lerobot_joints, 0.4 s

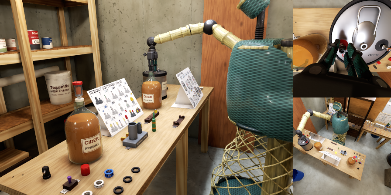R joints 124 17 45 69 -47 -76 35, 910 -108 279, -1 -1 -100, -2 -100 1, 24. Torso joints 563. Base. Camera -308 1374 564, 64 -72 -27, -76 -65 -4
{"j1.pos": 123.5, "j2.pos": 16.5, "j3.pos": 45.2, "j4.pos": 69.1, "j5.pos": -46.5, "j6.pos": -75.9, "j7.pos": 34.9, "grip.pos": 22, "t1.pos": 562.9, "forward.pos": 0.0, "left.pos": 0.0, "turn_left.pos": 0.0}

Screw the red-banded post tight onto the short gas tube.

{"j1.pos": 120.1, "j2.pos": 19.4, "j3.pos": 53.0, "j4.pos": 69.3, "j5.pos": -53.9, "j6.pos": -79.5, "j7.pos": -11.9, "grip.pos": 22, "t1.pos": 562.6, "forward.pos": 0.0, "left.pos": 0.0, "turn_left.pos": 0.0}
